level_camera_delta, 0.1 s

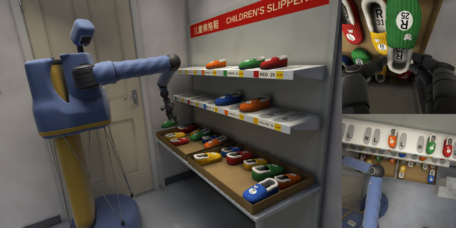R -29 553 1885, 22 97 10, -44 0 90, 53, tips 0 -38 176, 15 39 178, -15 36 178. Base. Camera 729, -2 26 97, 100 9 0

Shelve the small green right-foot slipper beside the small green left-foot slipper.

R519466461500500501485t500519495i500484497m500486497 B500500500
